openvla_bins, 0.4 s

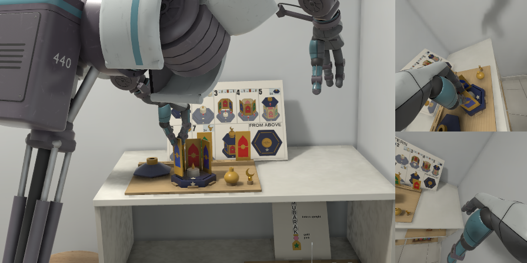R 321 -120 1353, 4 98 22, 49 -21 85, 119, tips 21 -14 152, 30 130 154, 6 130 154. L -60 22 1594, 12 96 25, -88 22 -43, 0, tips 22 -48 153, 30 -67 154, 6 -66 155. Base. Camera 513, -4 -98 -21

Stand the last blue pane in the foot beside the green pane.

128 128 128 128 128 128 255 128 128 128 128 128 128 128 128 128 130 132 130 132 133 131 1 128 128 128 128 128 128 128 128 128 128 128 128
